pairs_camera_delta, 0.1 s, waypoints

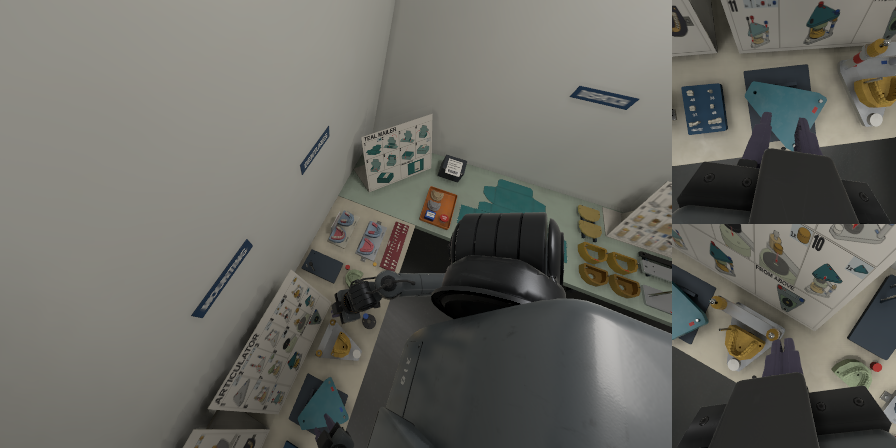R 1 313 791, -36 53 77, -25 -85 47, 3. L -36 603 666, -32 19 93, 66 -66 36, 32. Base. Camera 1018, 0 -48 -88

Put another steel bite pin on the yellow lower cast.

R: position x=+20 y=+84 z=-34 rotation rx=+0.3 ry=+4.0 rz=+7.2 grip=-3 | L: position x=+0 y=+0 z=+1 rotation rx=+0.0 ry=+0.0 rz=+0.2 | base forward=+0 left=+0 turn_left=+0.0
